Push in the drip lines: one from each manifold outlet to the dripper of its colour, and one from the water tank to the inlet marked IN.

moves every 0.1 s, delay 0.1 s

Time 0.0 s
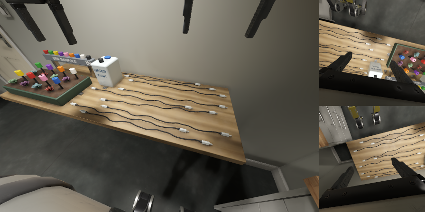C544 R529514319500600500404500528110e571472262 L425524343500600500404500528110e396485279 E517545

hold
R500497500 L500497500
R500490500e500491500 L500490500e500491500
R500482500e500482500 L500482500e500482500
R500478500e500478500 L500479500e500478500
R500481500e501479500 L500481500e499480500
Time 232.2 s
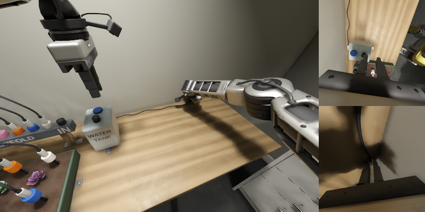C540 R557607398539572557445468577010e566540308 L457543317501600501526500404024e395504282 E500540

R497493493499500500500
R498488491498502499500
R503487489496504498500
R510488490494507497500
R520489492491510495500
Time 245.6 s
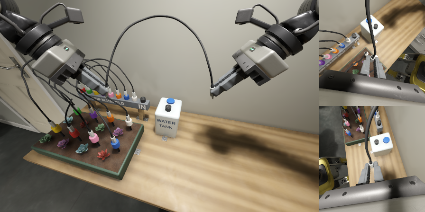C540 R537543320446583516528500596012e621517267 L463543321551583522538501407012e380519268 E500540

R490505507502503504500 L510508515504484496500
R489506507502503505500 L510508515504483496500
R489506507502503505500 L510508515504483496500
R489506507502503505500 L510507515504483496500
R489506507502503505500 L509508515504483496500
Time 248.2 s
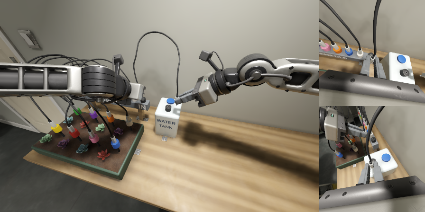C540 R514562334430564532542500591012e614524280 L480566350520564574596500474012e399522292 E500540

R487505506 L504505513
R491503504 L502502509
R496501502e495495504 L501501505
Re498496501
R500500500 L500501500
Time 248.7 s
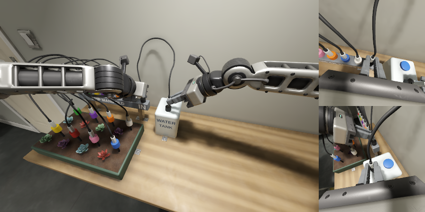C540 R509564336430564533542499591012e611522284 L481567355520565574597500474012e401523294 E500540

R500503500 L500502499
R500506500 L500506500
R500509500499500499500 L500509500
R500510500 L500511500499500501500
R500511499499500498500 L499511500
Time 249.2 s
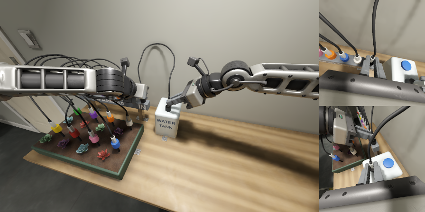C540 R509566337431564533542499591012e610524285 L481569355520564574596500474012e401525294 E500540

R500511499 L499512500
hold
hold
R500509500
hold
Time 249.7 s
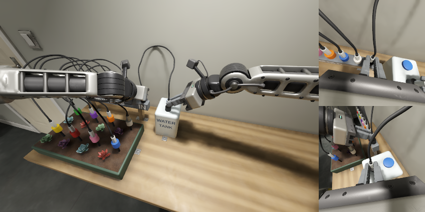C540 R509567337431564534542498591012e610524285 L481570355520563575596500474012e401525295 E500540

hold
hold
R501514500 L499515500495500501500
R501518500497500497500 L499520499
R502522500496500496500 L499526499494499502500
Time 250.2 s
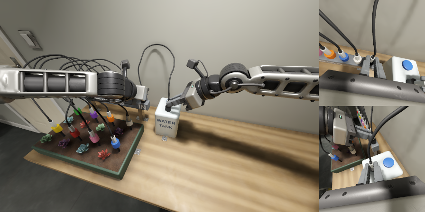C539 R509567337430563534542498591012e610525286 L481570356520564574596500474012e401526295 E500540

R502525500496500495500 L499530498493500502500
R503523500 L499528498492500502500
hold
hold
R502519500 L499522499493500502500e503500502
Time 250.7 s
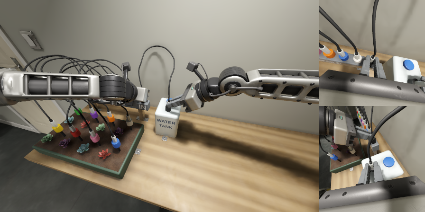C539 R509568338430563534543498590012e611525286 L481572356520563575597500474012e402527296 E500540

R502515500496500496500 L499517499494500501500
R501510501497500497500 L499512499495500501500
R501506501497500498500 L499507500497500501500
R501502501498500499500 L499502500498500500500
R500498501 L499498501499500500500
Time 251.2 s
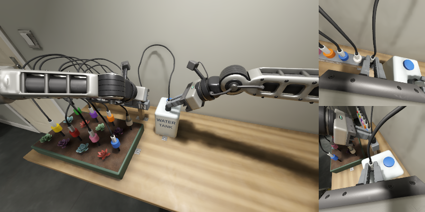C540 R509568337430563533542499591012e611525285 L481571355520564575597500474012e401525295 E500540

L500497501
R500498501500500500500
hold
hold
hold
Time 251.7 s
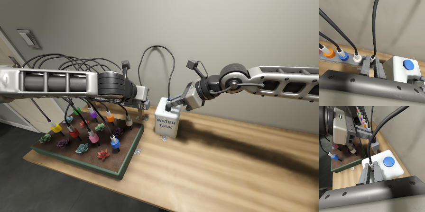C540 R509568336431564532542500591012e610525285 L481571355520565574597500474012e402525294 E500540

R500498501501500501512 L499497500501500500512
hold
hold
hold
R501501499
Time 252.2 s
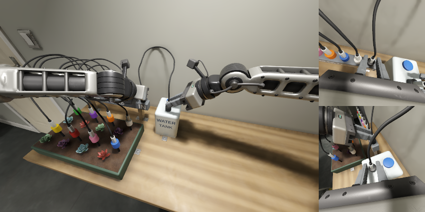C540 R509567337430564533542500591024e611525285 L481570355520564574597500474024e401525294 E500540

R502499498 L500500498
R504496498 L499497495
R509492496 L497491490
R514487493500500499500 L496486485
R519480490499500498500e512491483 L494480479499502501500
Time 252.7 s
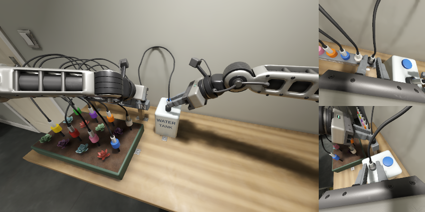C540 R512565335430564533542500591024e614524281 L480568352520564574597500474024e399523292 E500540

R522474488499499496500 L492474475497504503500
R524469486498499494500 L489468472495508505500e485475480
R526465484497498491536 L488464471493511507536e484474477
R524466483496498489500 L487465471491512508500
R522471484495498489500 L487470473491513509500
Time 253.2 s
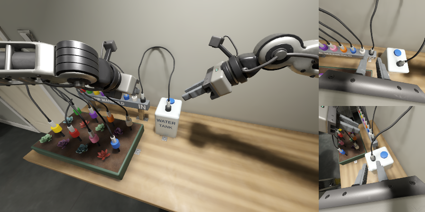C540 R523551329436571530541499591039e618519273 L475554340523570568593505464039e393514284 E500540

R519479486495498488500 L487477477491514509500
R516486487495497488500 L487484480490514509500
R513491487496497488500 L487489482490514510500
R513493488496498488500 L487491482491514510500
R513493488495498488500 L486492482491514509500
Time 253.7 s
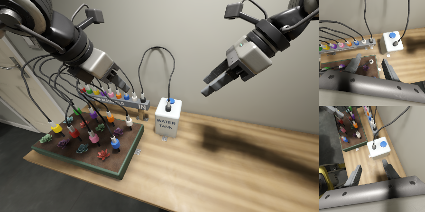C540 R533540321451585521536498593060e618512271 L469542327524584548580511440060e388509277 E500540

R513493488495497488500 L485492483490514509500
R513493488496497488500 L485491483490514509500
R513493487496498488500 L486490483491514510500
R513492487496498489500 L486491482491514510500
R513492488495498489500e494487500 L486491482491514509500
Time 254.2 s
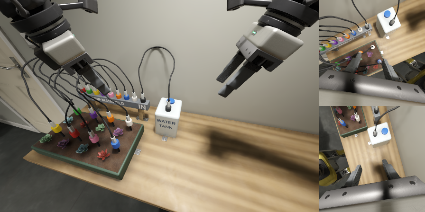C540 R541536314472595512531498595060e614506272 L460537317518595525557511418060e388507275 E500540

R513492488495497488500 L485491483491514509500
R513492487496497488500 L485490483491514509500
R513492488496498489500 L486491484491513509500
R512493489496498490500 L487492485492512509500
R509495492497499492500 L490494489494509507500e503492498
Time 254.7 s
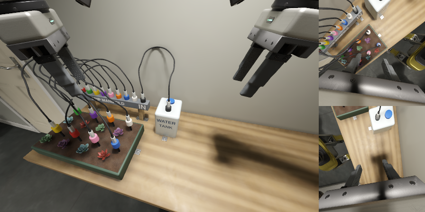C540 R548531307492600503527499596060e611500272 L452532308506600506533503406060e389504275 E500540

R506497495498499495500 L493496493496505504500e502492496
R503498497499499497500 L496498496498502502500e501495497
L499499499
hold
hold
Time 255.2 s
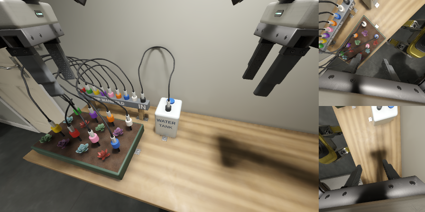C540 R550530305499600501525500597060e610499273 L450530305500600500526500403060e390502274 E500540

hold
hold
hold
hold
hold
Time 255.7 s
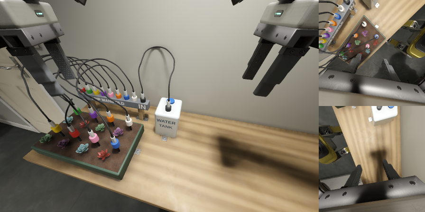C540 R550530305499600501525500597060e610499273 L450530305501600500526500404060e390502274 E500540

hold
hold
hold
hold
hold
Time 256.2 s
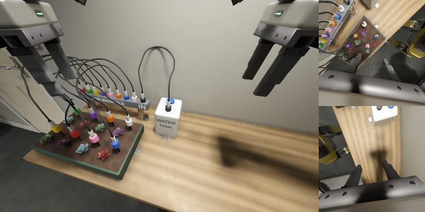C540 R550530305499600501525500597060e610499273 L450530305501600500526500404060e390502274 E500540

done
